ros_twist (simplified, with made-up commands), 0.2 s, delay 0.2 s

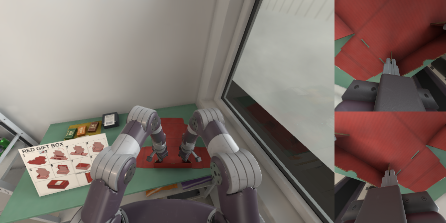R 428 -112 59, 0 0 -100, 74 -67 0, 2. L 428 46 60, 0 0 -100, -74 -67 0, 2. Base. Camera 23 0 870, 72 1 -69, 1 -100 0

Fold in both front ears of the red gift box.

right_twist: {linear: {x: -0.003, y: 0.003, z: 0.000}, angular: {x: 0.01, y: 0.04, z: 0.08}}
right_gripper: {position: 0.000}
left_twist: {linear: {x: -0.002, y: -0.003, z: -0.001}, angular: {x: -0.01, y: 0.00, z: -0.09}}
left_gripper: {position: 0.000}
cmd_vel: {linear: {x: 0.000, y: 0.000}, angular: {z: 0.00}}
